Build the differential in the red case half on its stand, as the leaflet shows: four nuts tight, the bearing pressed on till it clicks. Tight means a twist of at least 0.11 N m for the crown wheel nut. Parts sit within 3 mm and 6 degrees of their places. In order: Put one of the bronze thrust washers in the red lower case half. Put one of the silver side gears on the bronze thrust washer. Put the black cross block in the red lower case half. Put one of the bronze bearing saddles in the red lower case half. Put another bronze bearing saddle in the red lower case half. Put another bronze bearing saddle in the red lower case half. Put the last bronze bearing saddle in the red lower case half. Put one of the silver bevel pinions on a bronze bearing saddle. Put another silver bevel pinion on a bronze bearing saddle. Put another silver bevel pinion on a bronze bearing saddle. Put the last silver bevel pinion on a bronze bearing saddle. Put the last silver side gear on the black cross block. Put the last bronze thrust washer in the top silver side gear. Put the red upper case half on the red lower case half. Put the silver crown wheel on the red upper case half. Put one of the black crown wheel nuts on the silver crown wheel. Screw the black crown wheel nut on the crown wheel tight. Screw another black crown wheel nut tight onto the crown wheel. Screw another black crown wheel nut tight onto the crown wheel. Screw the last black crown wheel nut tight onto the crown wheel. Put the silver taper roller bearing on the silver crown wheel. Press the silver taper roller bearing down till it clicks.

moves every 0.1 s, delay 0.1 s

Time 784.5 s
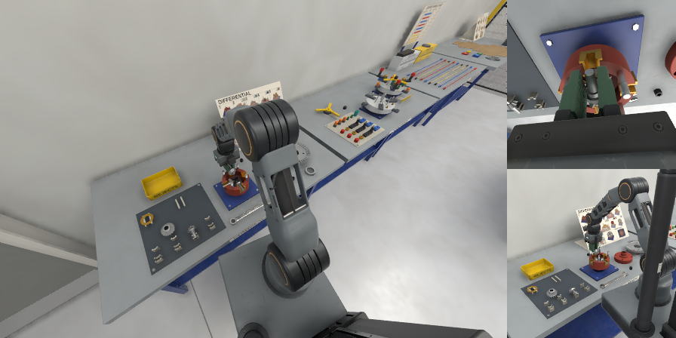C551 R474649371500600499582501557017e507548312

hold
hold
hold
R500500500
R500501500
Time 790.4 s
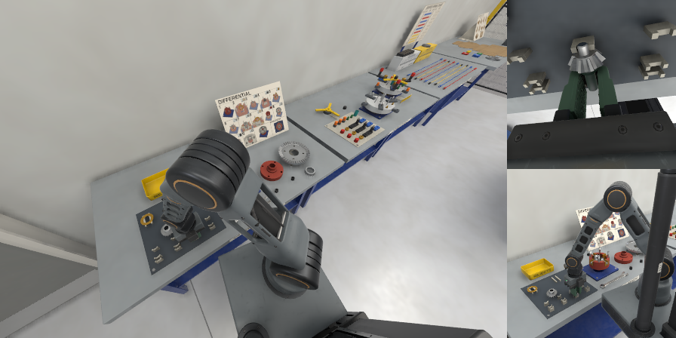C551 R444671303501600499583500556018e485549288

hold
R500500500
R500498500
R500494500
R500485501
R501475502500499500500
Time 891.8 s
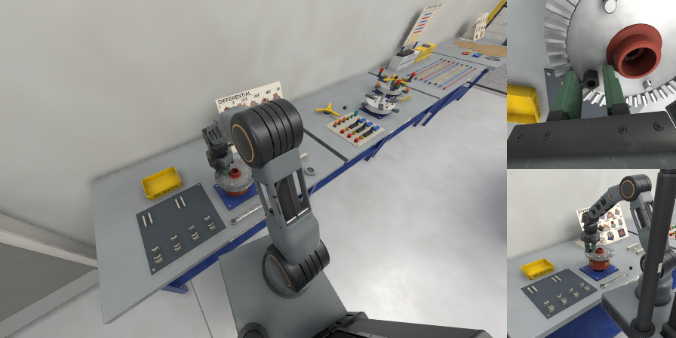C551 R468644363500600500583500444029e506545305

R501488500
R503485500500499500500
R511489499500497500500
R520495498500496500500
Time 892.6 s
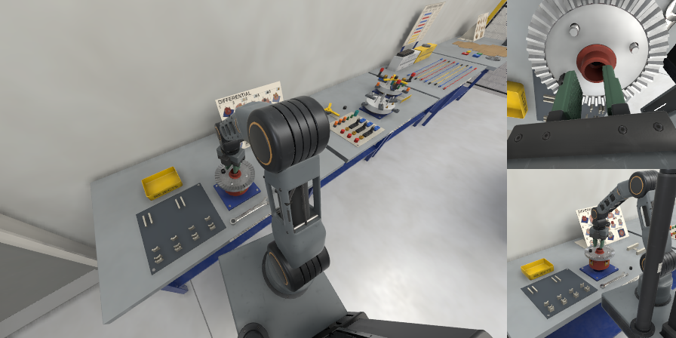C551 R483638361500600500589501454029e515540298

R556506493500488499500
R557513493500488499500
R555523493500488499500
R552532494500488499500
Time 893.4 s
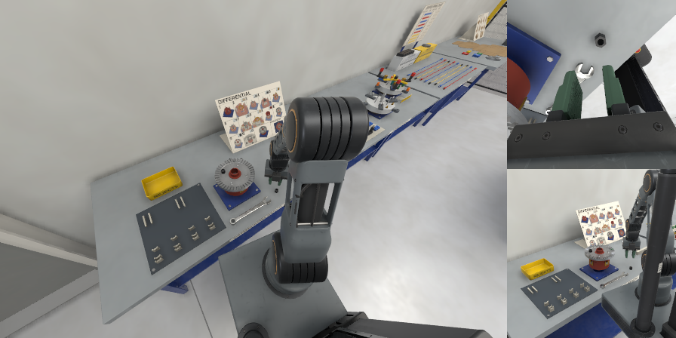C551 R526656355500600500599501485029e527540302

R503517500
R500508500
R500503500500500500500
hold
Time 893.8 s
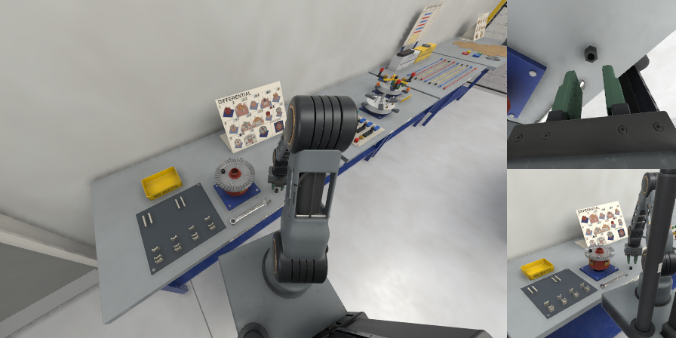C551 R529664355500600501599500486029e528543308

R500500500
hold
R500500500
R501502503
R501505506
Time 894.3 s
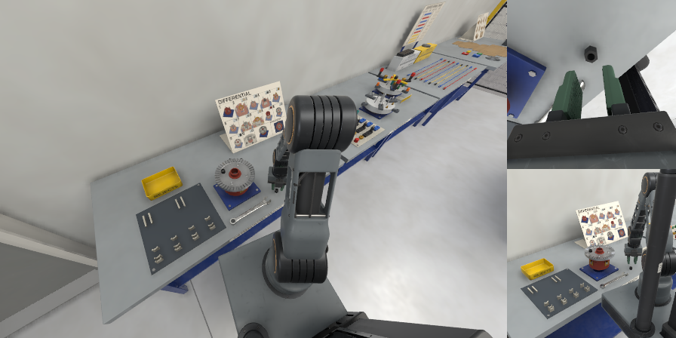C551 R529664355500600500599500486029e528543309

R501511505
R501517503
R501520502
R500520501
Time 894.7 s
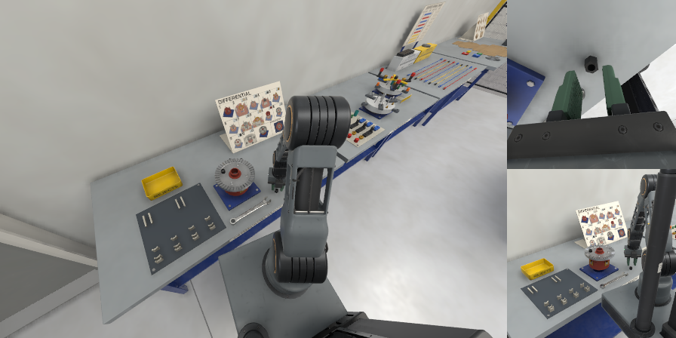C551 R529669357500600500599500486029e529546314

R500514500
R500507500
R500502500500500500500
hold
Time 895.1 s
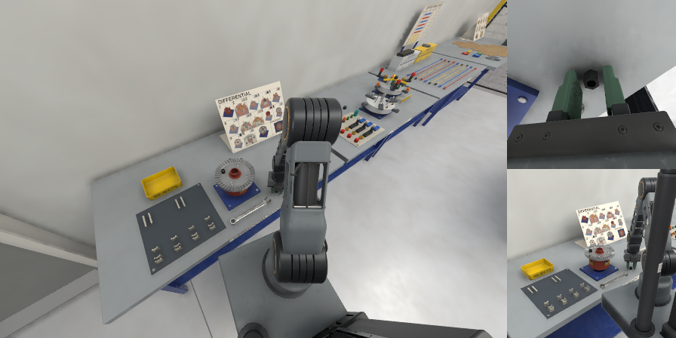C551 R529675357500600500599500486029e529550319

hold
R500500500500500500472
hold
hold
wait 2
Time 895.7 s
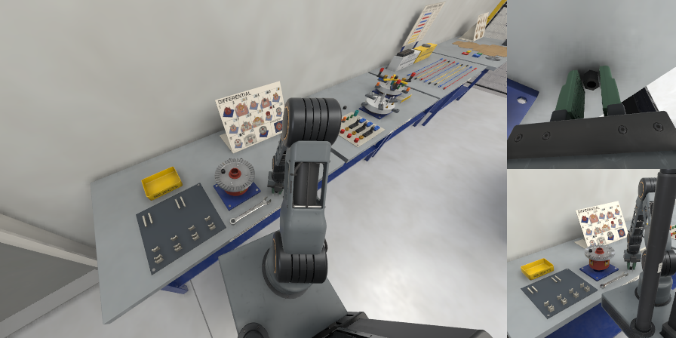C551 R529675357500600500599500486022e529550319

hold
R500498500
R500496500
R500489500
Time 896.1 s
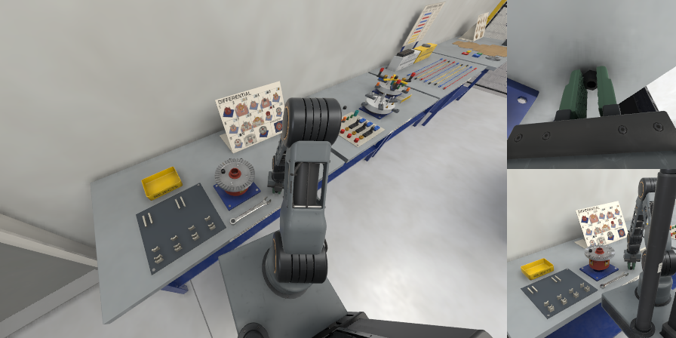C551 R529675357500600500599500486016e529550319

R500478500
R497467500500496500500
R492459500500489500500
R485454500500479500500
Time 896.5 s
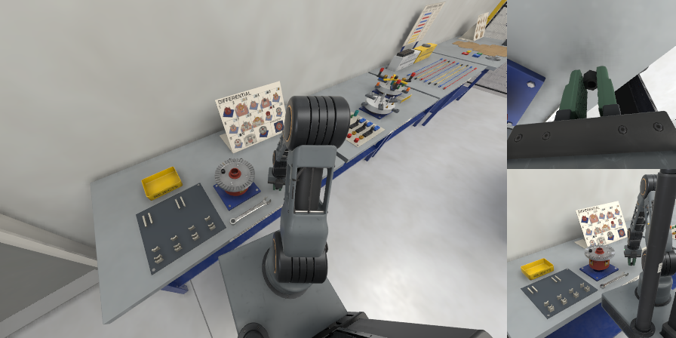C551 R529666357500600500599500489016e528545311

R477452501500467500500
R471455501500459499500
R468459501500454499500
R466468502499452500500
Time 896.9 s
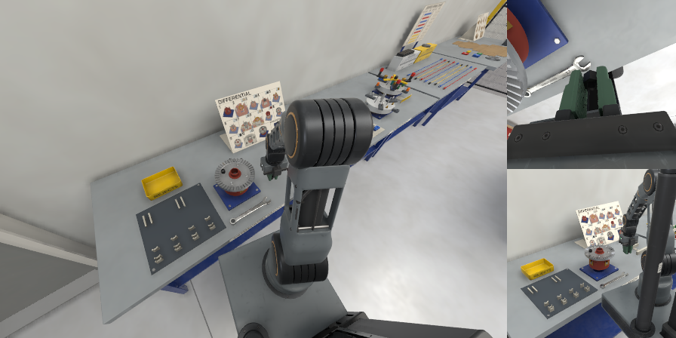C551 R520645357500600501594499534016e526538295

R466480502499451501500
R466490502500452501500
R467496501500454500500
R471500501500460500500
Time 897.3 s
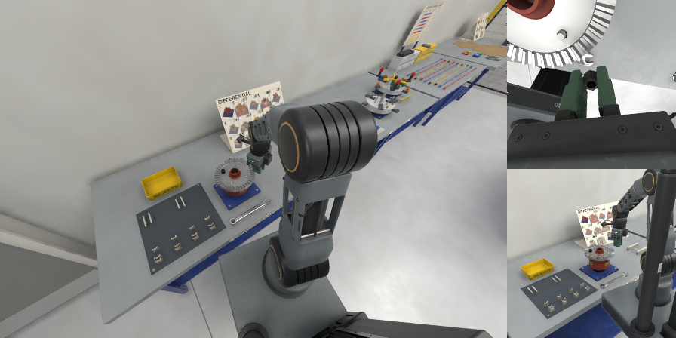C551 R505635358499600500546500589016e523537291

R478503501500469501500
R486504501500480501500
R494506500500490500500
R498506500500496500500
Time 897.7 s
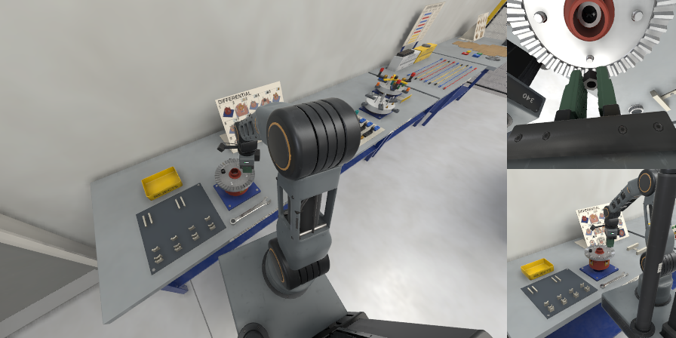C551 R495636358499600500499500600016e520538294

hold
hold
hold
R499501500500501500500
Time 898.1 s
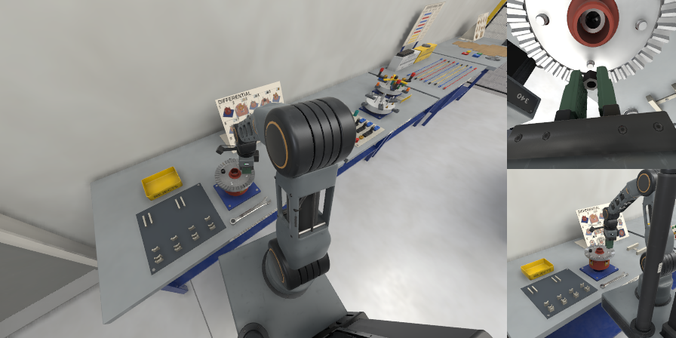C551 R494638358499600500496500600016e520538295

R499503499500502500500
R499506499
R499508499
R500510499
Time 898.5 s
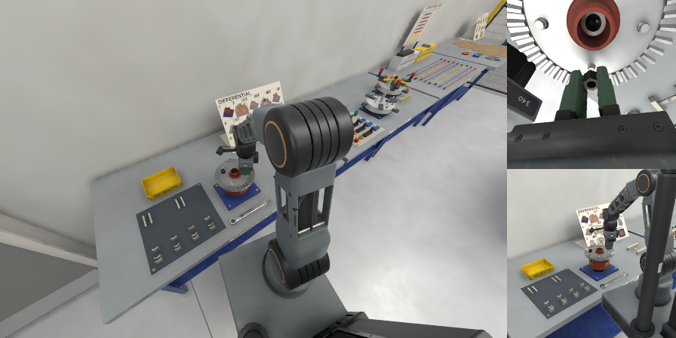C551 R494639358499600500497500600016e519538295

R500509500
R500506501
R500503500500502500500
R500501500500510500500
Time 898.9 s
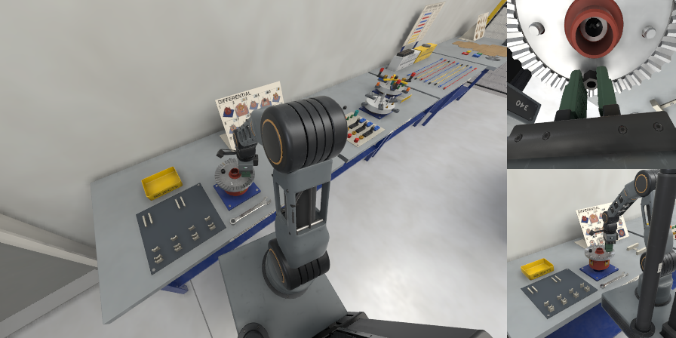C551 R494643358499600500498500600016e518539297

R500501500500521500500
R499501499500535500500
R500501499500546501500
R500501499500552501500
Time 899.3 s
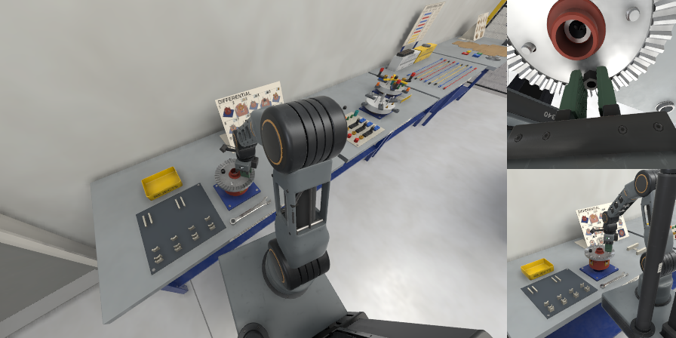C551 R494643358499600500529500596016e518539297

R500501499499555501500
R500501499499555501500
R500501500500555501500
R499501499500547501500
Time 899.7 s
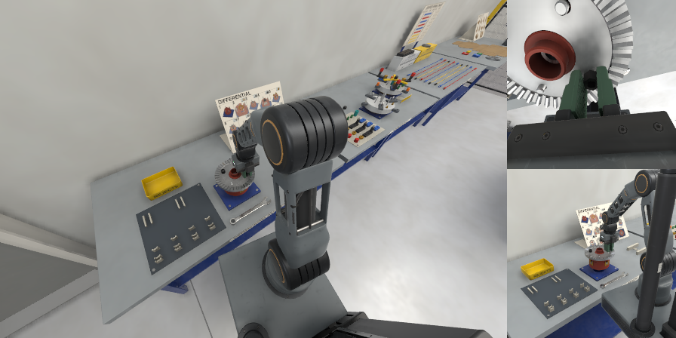C551 R494643358499600501590500544016e518539297

R499501499500538501500
R499501499499526501500
R499501499499514501500
R499501499500506501500
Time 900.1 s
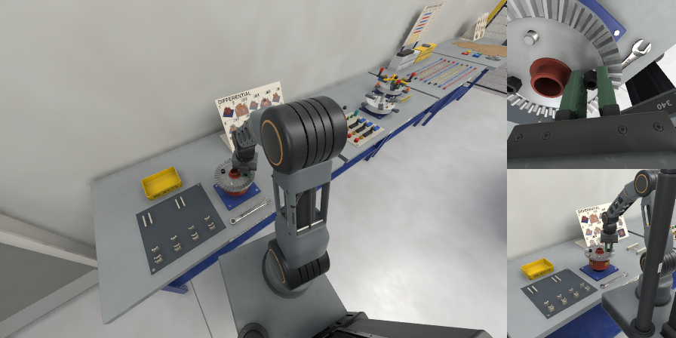C551 R494643358500600501599500484016e518539297

hold
hold
R500500500500500500500
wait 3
R500500500500500500510
R500500500500500500504
hold
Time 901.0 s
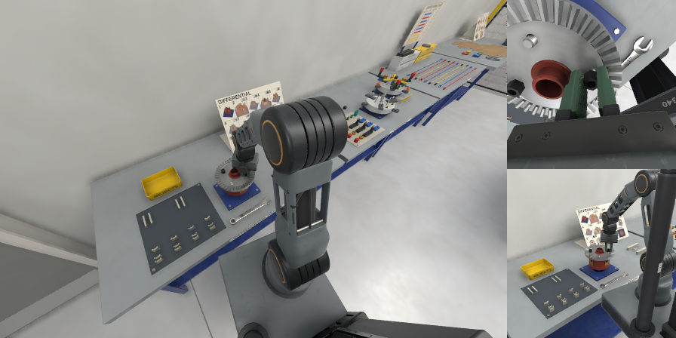C551 R494643358500600501598500481016e518539297

hold
hold
R497502497
R494504493499499500500
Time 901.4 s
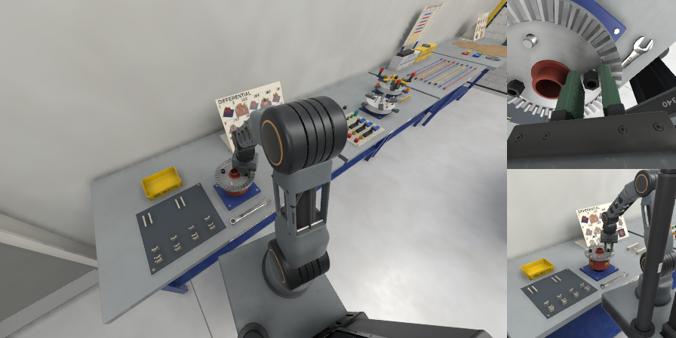C551 R494643358500600501598500481020e518539297

R494503490498499500500
R495502490
R499501492
R505500496
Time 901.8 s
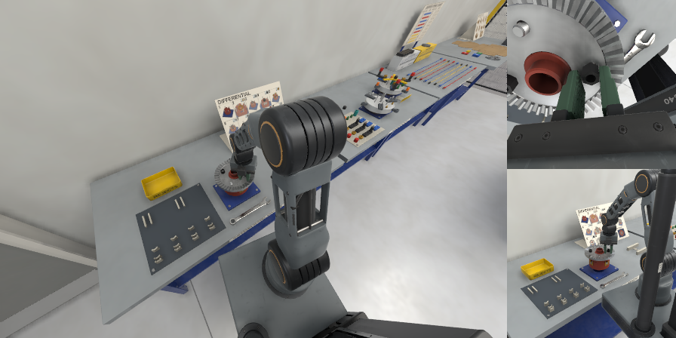C551 R492644354501600500598499481021e517539296

R507500505
R507500515
R508500520
R507500521
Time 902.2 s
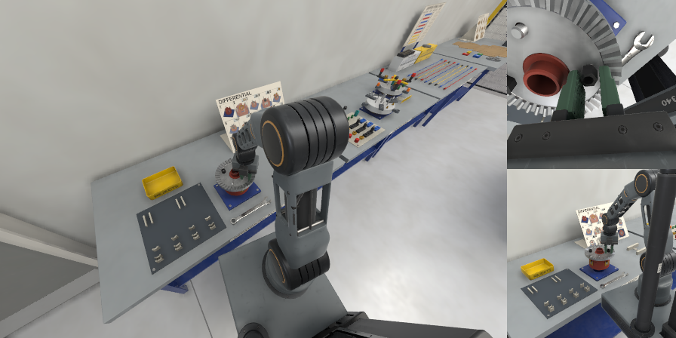C551 R494644356500600500598500482021e519539297

R503500516
R496500508
R494500496
R493500485
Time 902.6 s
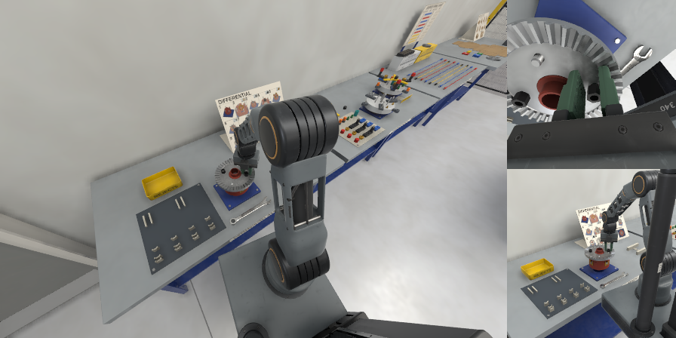C551 R494644362500600499598500482021e517541301

R492499479
R493499479
R497499485
R504500493
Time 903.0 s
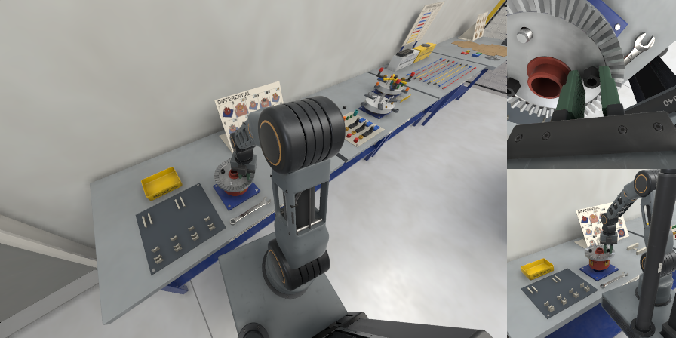C551 R492644355501600500598499482022e517539296

R507500504
R507500515
R507500521
R508500522
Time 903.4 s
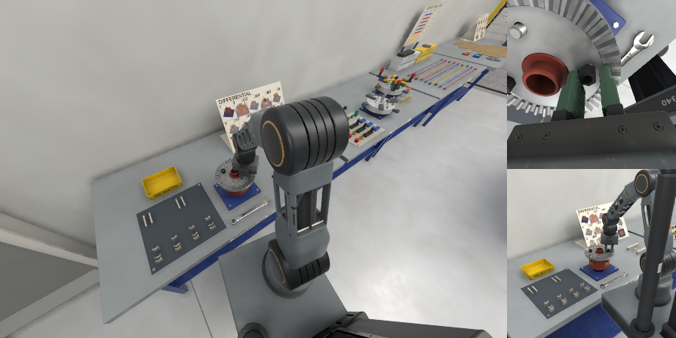C551 R494644356500600500598500482022e519539297

R502500515
R496500507
R494500496
R493499485
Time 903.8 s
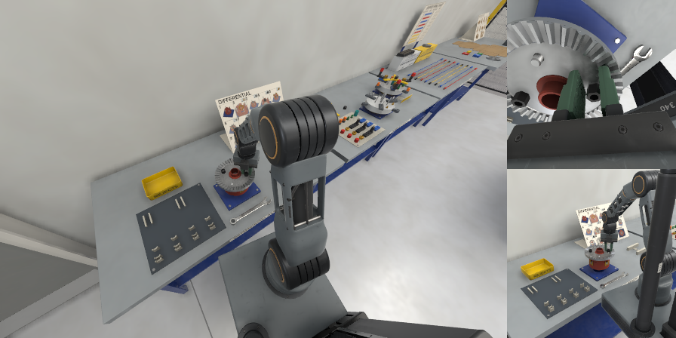C551 R494644362500600499598500482021e517541301

R492499479
R493499479
R498500485
R504500493
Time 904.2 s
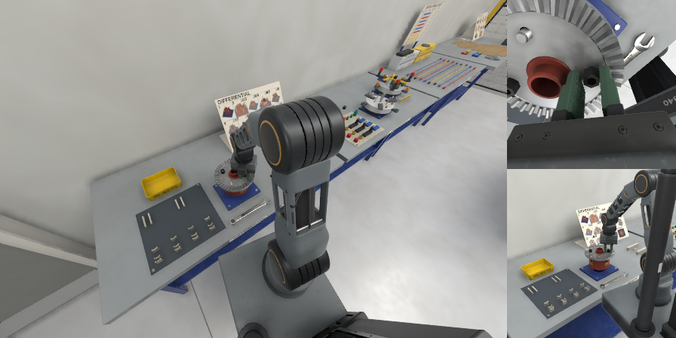C551 R492644355501600500598499482022e517539296

R507500504
R507499515
R507500521
R507500522
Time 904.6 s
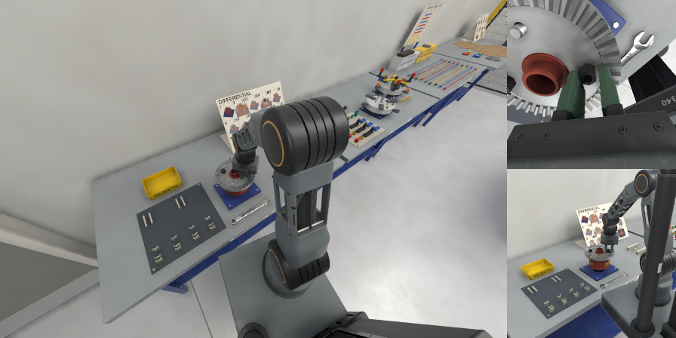C551 R494644355500600500598500482021e519539297

R503500515
R496500507
R494500496
R493500486
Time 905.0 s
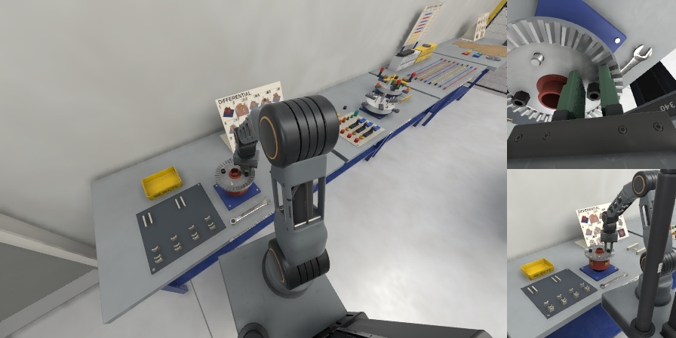C551 R494644362500600499598500482021e517541301

R492500480
R493500479
R497499485
R504499493
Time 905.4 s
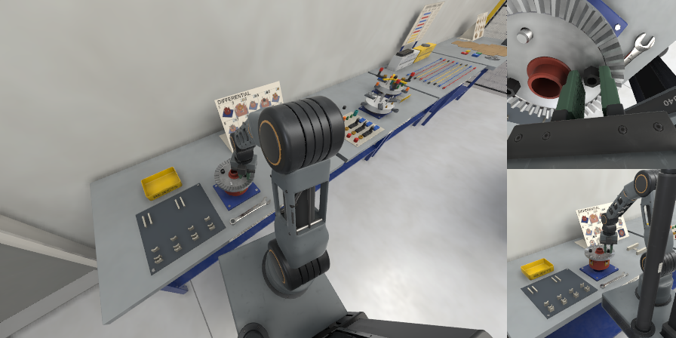C551 R492644355501600500598499482022e517539297

R506500504
R507500514
R508500520
R508500521
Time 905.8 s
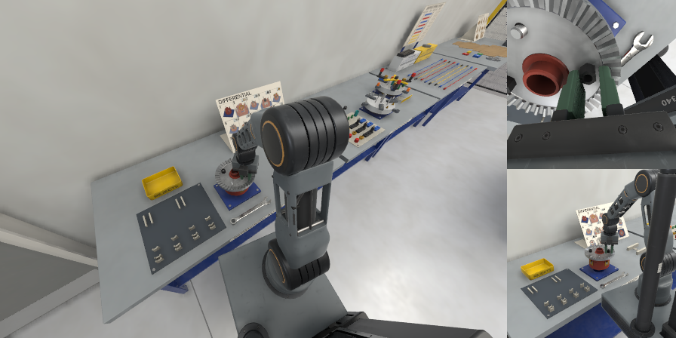C551 R494644355500600500598500482021e519539297

R503500515
R496500507
R493500496
R493500486
